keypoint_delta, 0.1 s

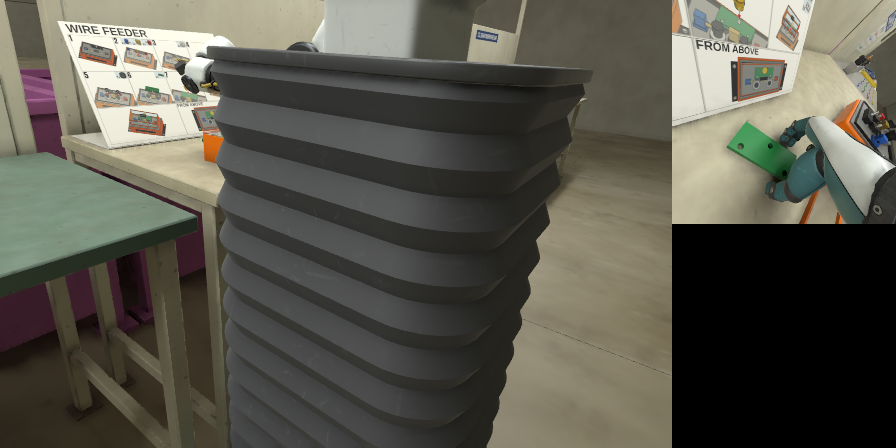R -252 223 1087, 0 100 0, 18 0 98, 64, tips 15 7 125, 23 87 126, 6 87 125, -10 40 66, -21 39 60. Base. Camera 1089, 2 38 92, 100 -6 0

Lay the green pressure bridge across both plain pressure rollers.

R500500500501500506499500494t500504500i500496500m500495500r500500499l500500499 B500500500
